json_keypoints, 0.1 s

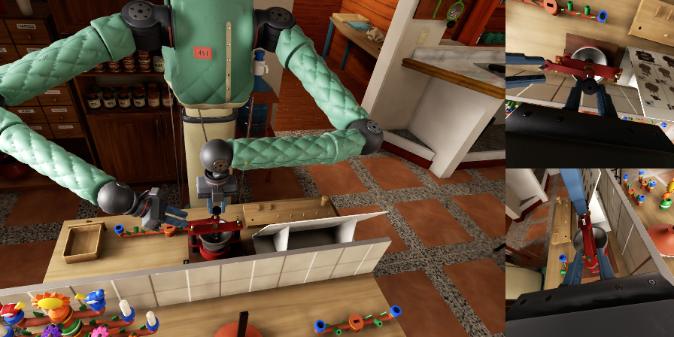R 635 -156 253, 0 82 -57, 100 0 0, 26. L 638 -53 290, 0 0 -100, 4 100 0, 27. Base. Camera 1236 -127 975, -73 21 -65, 21 97 9
{"right": {"points": [634.4, -254.8, 322.1, 611.7, -156.3, 253.4, 658.1, -156.4, 253.5]}, "left": {"points": [638.1, -53.6, 410.3, 638.7, -29.8, 290.4, 637.0, -76.7, 290.3]}, "base": [0.0, 0.0, 0.000]}

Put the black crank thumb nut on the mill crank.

{"right": {"points": [634.5, -254.7, 322.2, 611.7, -156.2, 253.5, 658.2, -156.4, 253.6]}, "left": {"points": [640.8, -57.8, 410.0, 641.6, -39.5, 290.0, 641.2, -76.1, 290.0]}}
